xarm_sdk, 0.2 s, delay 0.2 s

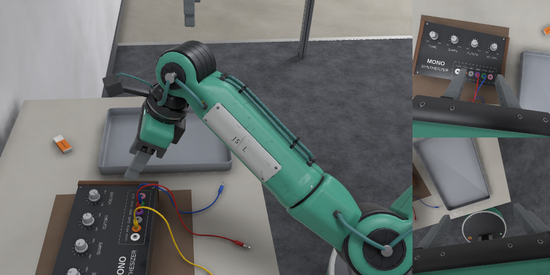R 711 -91 303, 0 0 -100, 0 -100 0, 110. L 776 271 185, 45 4 -89, 9 -100 0, 52. Camera 602 846 732, 7 -76 -64, -100 -9 0
right.set_servo_cartesian([711.1, -90.7, 302.7, 179.9, 0.1, -0.1])
right.set_gripper_position(850)
left.set_servo_cartesian([775.6, 270.8, 184.6, 180.0, -27.1, 5.0])
left.set_gripper_position(400)

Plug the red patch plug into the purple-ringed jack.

right.set_servo_cartesian([711.1, -90.3, 302.7, 179.9, 0.2, -0.1])
left.set_servo_cartesian([741.0, 269.2, 206.7, 180.0, -27.2, 5.0])
left.set_gripper_position(848)
